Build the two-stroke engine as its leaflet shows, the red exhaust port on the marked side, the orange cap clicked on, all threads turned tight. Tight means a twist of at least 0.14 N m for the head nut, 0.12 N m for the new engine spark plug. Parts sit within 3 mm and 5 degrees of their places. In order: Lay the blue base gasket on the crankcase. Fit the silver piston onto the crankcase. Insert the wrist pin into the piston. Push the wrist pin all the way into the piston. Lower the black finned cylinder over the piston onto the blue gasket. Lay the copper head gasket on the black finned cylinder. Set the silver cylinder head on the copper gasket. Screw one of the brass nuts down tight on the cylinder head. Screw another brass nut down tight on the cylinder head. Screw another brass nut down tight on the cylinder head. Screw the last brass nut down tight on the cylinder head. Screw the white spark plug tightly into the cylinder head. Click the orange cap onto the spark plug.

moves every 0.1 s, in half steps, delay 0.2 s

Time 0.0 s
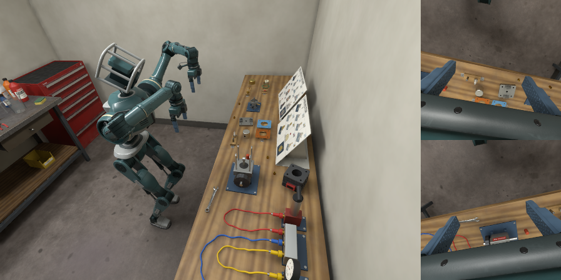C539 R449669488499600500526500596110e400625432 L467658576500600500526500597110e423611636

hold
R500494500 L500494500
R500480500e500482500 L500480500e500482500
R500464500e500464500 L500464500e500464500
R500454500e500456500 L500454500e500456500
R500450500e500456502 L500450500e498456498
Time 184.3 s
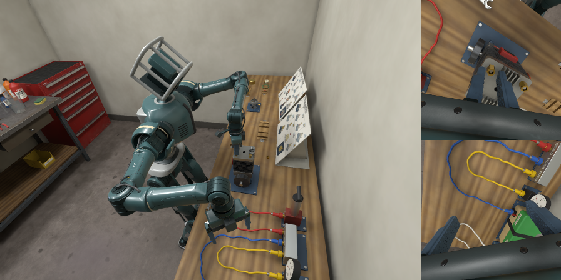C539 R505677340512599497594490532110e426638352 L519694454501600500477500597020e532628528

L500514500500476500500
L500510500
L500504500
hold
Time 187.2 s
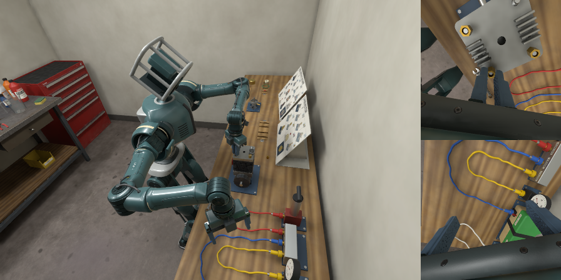C539 R505677340512599497594490532110e426638352 L519696454500600500547500412012e534639528

L502500499499606498500
L502498499499608498500
L502498499499610498500e501502504
L502498499499606498500
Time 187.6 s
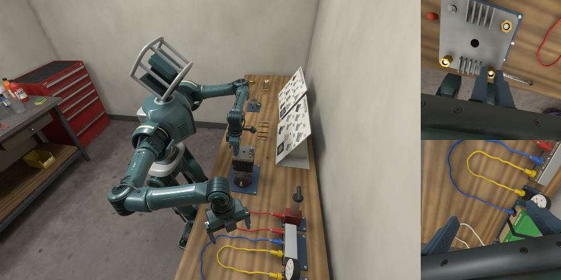C539 R505677340512599497594490532110e426638352 L519696454500600500468500405012e534641528

L502498499500606500500
L502498499500608500500
L502498499500600500500e501502502
L502498499498564499500
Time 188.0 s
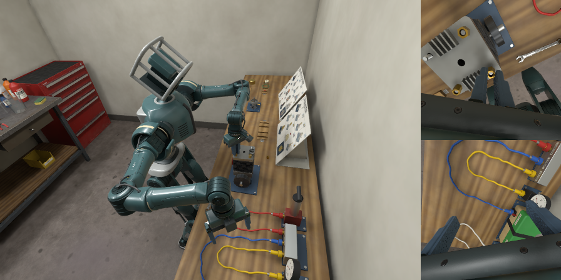C539 R505677340512599497594490532110e426638352 L519696454500600500405500467012e534644528

hold
L502498499500504500500
hold
hold
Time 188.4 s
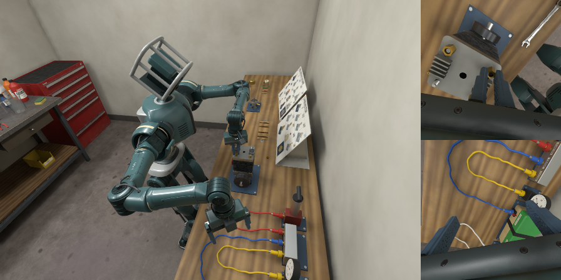C539 R505677340512599497594490532110e426638352 L519696454501600499400500495012e534643528

L502498499500498500510
L502498499500498500508
hold
hold
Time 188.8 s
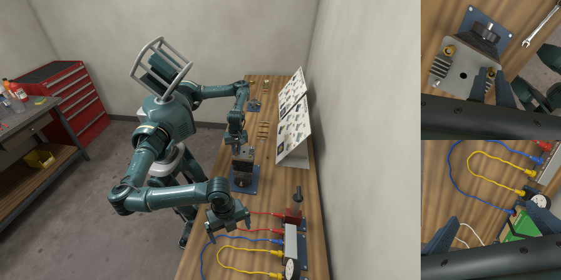C539 R505677340512599497594490532110e426638352 L519696454500600500400500495020e534643528

hold
L498494501
L498488501500492500500
L500490500500454500500
L500496500500412500500
L500500500500394500500e499488502
